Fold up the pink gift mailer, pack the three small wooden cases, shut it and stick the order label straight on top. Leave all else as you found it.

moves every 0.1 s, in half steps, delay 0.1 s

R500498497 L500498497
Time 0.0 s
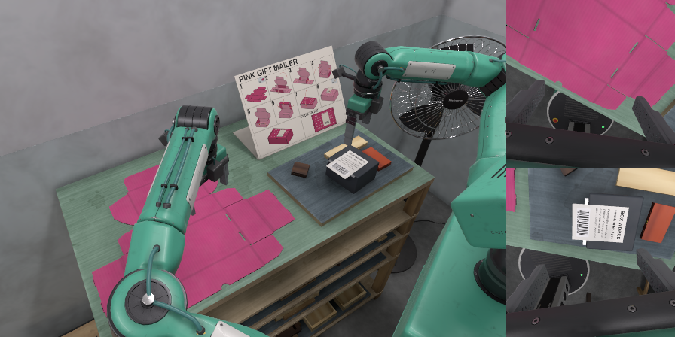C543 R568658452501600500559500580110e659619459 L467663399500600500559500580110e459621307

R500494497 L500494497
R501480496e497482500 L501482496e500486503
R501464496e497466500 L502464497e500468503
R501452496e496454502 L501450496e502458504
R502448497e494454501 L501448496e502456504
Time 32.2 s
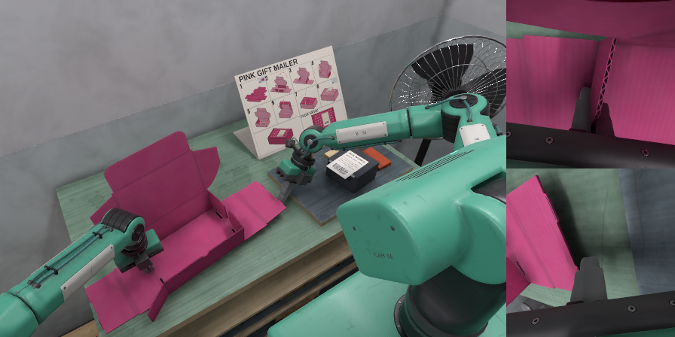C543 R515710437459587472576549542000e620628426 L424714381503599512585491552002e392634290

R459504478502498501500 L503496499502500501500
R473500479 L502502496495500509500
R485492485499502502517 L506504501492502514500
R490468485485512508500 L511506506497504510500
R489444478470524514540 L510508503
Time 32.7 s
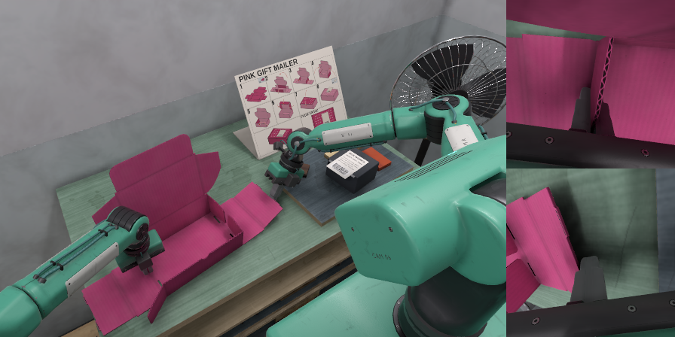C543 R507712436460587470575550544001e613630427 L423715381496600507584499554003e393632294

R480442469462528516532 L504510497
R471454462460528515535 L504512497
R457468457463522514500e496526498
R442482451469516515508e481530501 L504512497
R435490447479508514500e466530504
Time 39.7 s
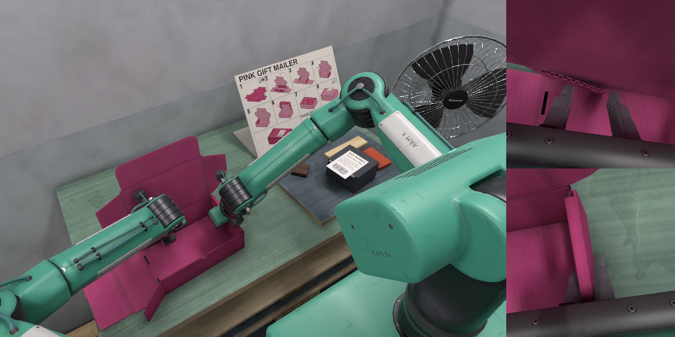C543 R472714418477592533581499558009e560610421 L429707402474589537581500559043e398632305

L529458434499500497487
L531442412494502486500e475470437
L526434400487504473471e470466416
Re498502499 L520436390480506460500e472472395
L519446383480506453495e475486380
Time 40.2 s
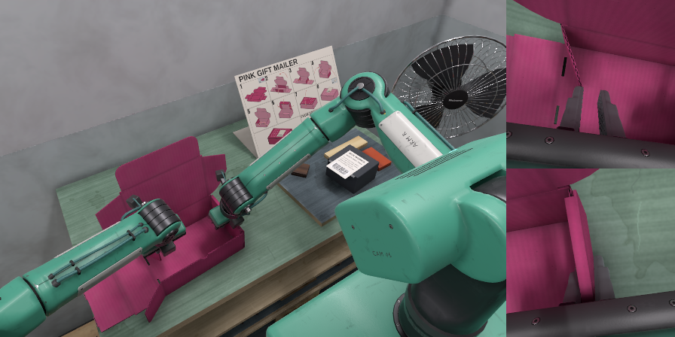C543 R472714418477591533581500559009e560610421 L435696385483593534581494558012e392626292

Re496500498 L526466378484506453500e484500376
L535490376489506460495e492510380
L534522389493506467500e499520395
L528548413494504472500
L515576451
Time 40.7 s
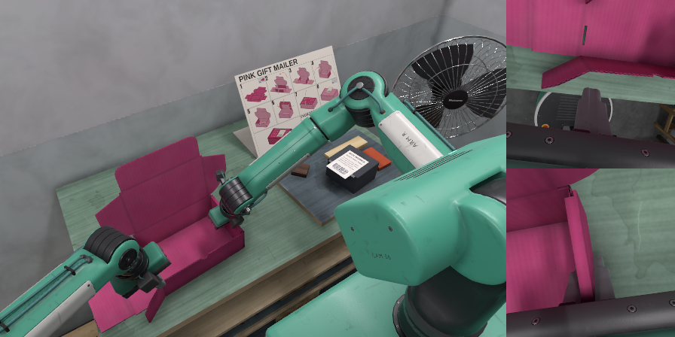C543 R472713418476591533581499559009e559610421 L442690354521595522578470555000e389626260

L499586486498500495500
L472564506
L449532511
L439508522
L442500532
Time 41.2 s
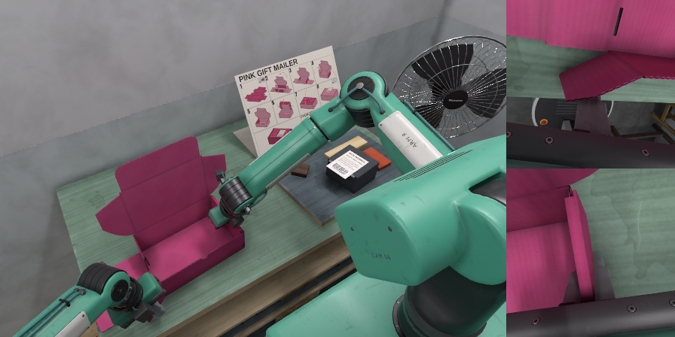C543 R472714418477592532581500559009e560610421 L437707349528594521576466555000e389632254

L454498548498500504500e496496541
Re501508503 L471498559497500505500e496498563
L492496566494500508500e499498583
L514498567492500511500e502498594
L536496560493500512500
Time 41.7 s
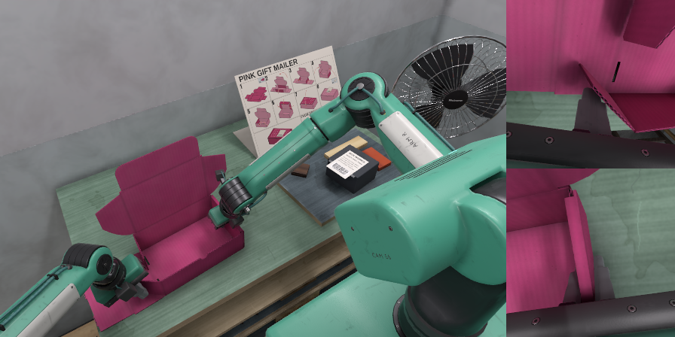C543 R472714418477592533581499558009e560611421 L426708362525595518577469556000e389632266

L552496548493500512500
L560496528493500512500
L563498509494500511500
L556498493
L543498487
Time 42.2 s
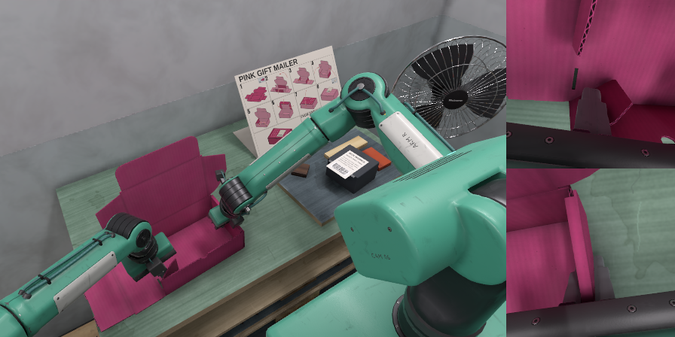C543 R472714418477592533581499559009e560611421 L439708373515598511580482558000e391631286

L526498489
L510494498
L490470522
L472442540502500496500e502474513
L452422535507500490500
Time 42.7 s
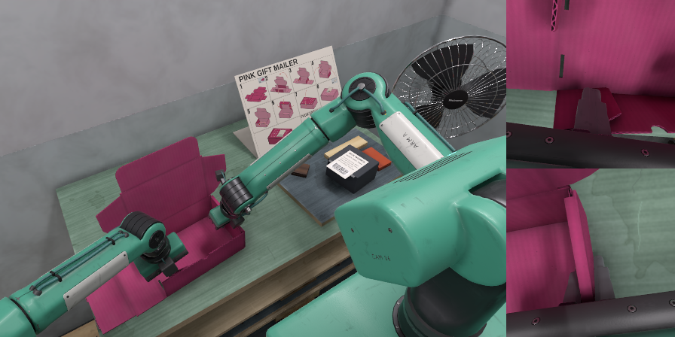C543 R472714418477592533580499559009e560611421 L443705373514598511580482558000e392630288

L433420514511500483500
R499498497501502503500 L415440489513502480500
R499498497499504506500 L405468470512504482500
R499500497497504505500 L400494458510506485500e493510424
R499500497496504507500 L397506454509506487500e497510426
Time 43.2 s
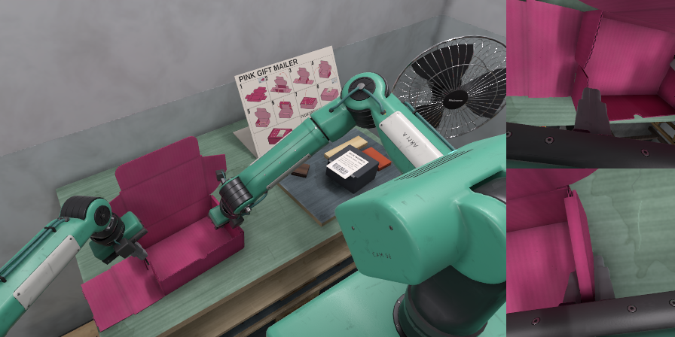C543 R472714418476592532581501558009e560611421 L424689375528594519577466554000e389627274

R499498497498504508500 L398510453509506487500e500514436
R499498497498504508500 L398512453508504489500e501514451
R497498496498504508500 L401522452507504490500
R499500497496504507500 L406536455506504492500
R499500497496506507500 L418560463503504495500
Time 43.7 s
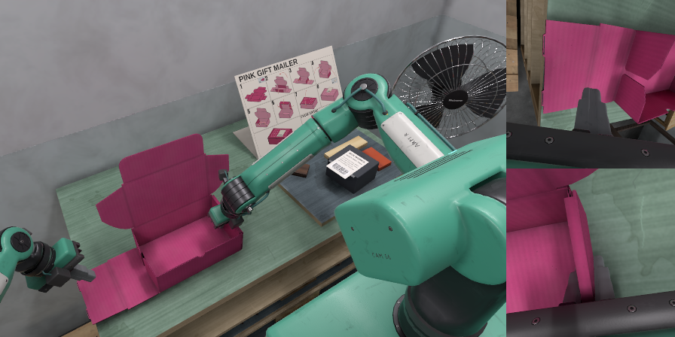C543 R471713417473591530583507555009e562612422 L396693362540588525574453547000e389631257

L435576470501502498500
R501498498500502504500 L464552483
L490516493
L503498499
hold
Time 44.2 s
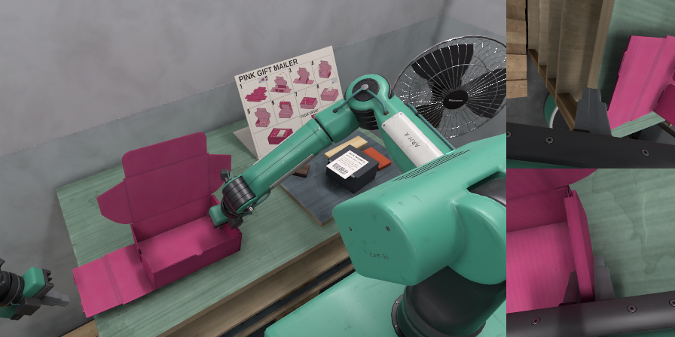C543 R471713417471591529585510552009e563613423 L381706355543586526574450545000e389636256

hold
hold
hold
L504496500
hold
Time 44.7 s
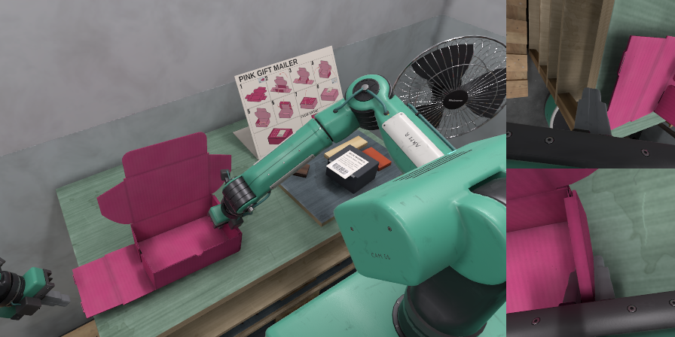C543 R471713416471591529585510552009e563613423 L381706355543587526574450545000e389636256

hold
hold
L514522503500498500500
L528542506e501510512
L540532514e500506518
R502498501502500501500 L542506523
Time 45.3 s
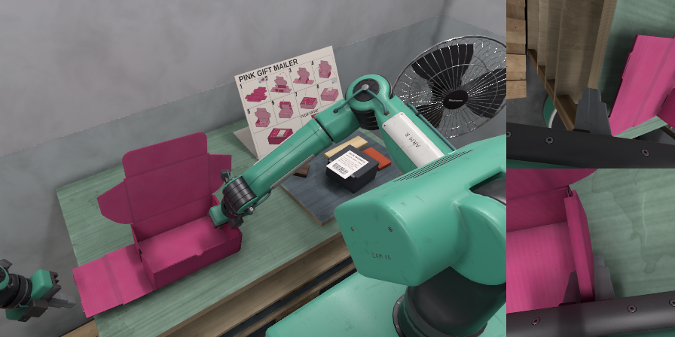C543 R471713416471591529585510552009e563613423 L384711356543587526574450546000e389637257

R500496500507500490500 L530498516
R501494498512500482500 L512492507502500496517
R497496496509500487500 L512466507510500485500
R499498497 L522438510517500473540
R502500496 L541436522520500467532
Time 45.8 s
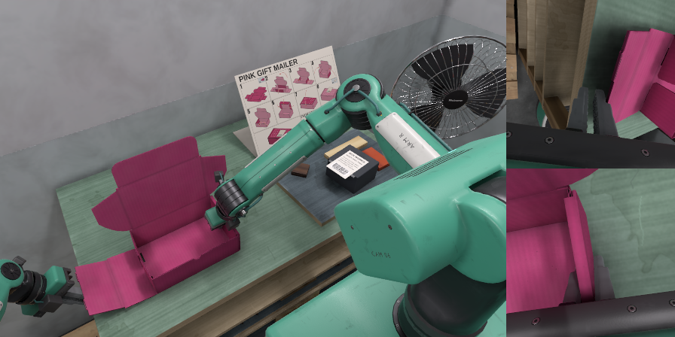C543 R471713417480592535585499552009e557611420 L390709360546584529571445544017e389637258

R503500499 L552450530521500468526
L562468537518500471500
L570484542515500476500e500518525
L576492545511500483500e500516530
L574492544507500490503e501514528
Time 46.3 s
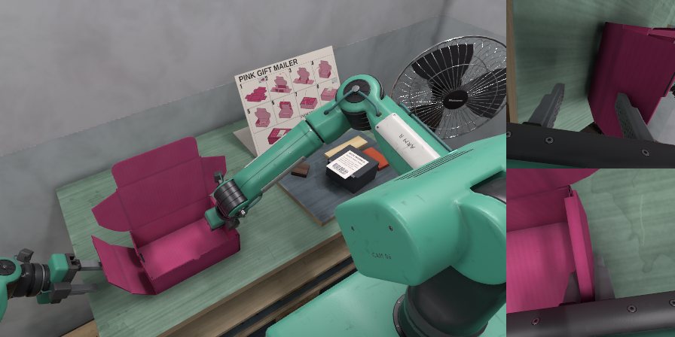C543 R471714416480592534585499553009e557611420 L403698368566562541553422533064e390640258

L573492541502500496500e500508534
L568488538497500505500
L557486533492500514500
L548484528487500520500
L537496520480500530500
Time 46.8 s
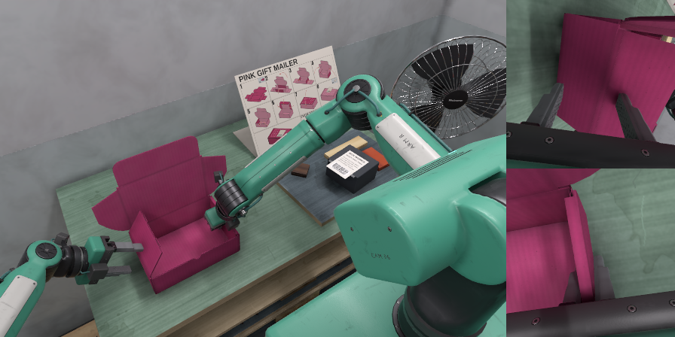C543 R471714417478592534585501553009e558611420 L420696379566562542553422533066e390640265

L526512511477500540497
L512520507474500545500e502456560
L505524507475500548494e505454564
L500528509478498550500e508460566
L493532510483498550490e512468570
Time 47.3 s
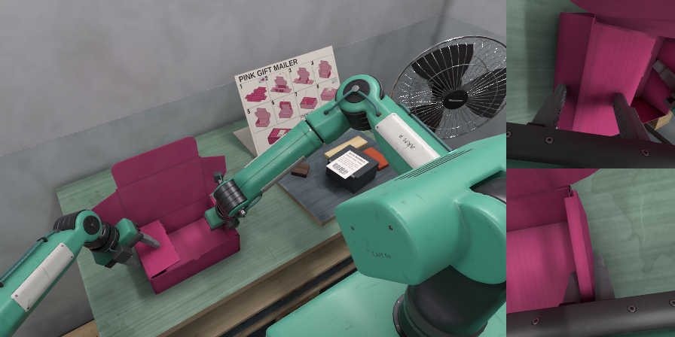C543 R471714416480592534585500553009e557611420 L426699383540588526575453546058e390630279

L490534510483498550500
L488538510484496548494
L486534506487496541496
L486532501490496531496
L484528496490496527495
